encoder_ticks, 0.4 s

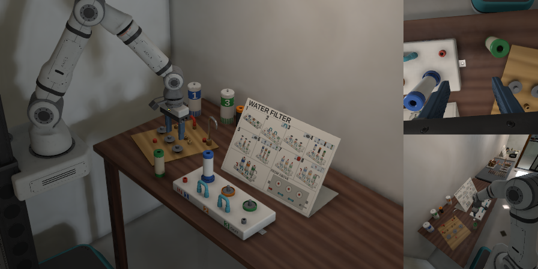R joints 30 23 119 0 38 -35, 447 -226 213, 0 0 -100, -10 100 0, 60. Torso joints 538. Base. Camera -562 -1767 1375, 50 68 -54, 81 -59 0
2391,2305,3403,2044,2485,1646,60,538,0,0,2048

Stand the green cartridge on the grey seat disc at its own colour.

2335,2280,3520,2047,2396,1699,60,538,0,0,2048
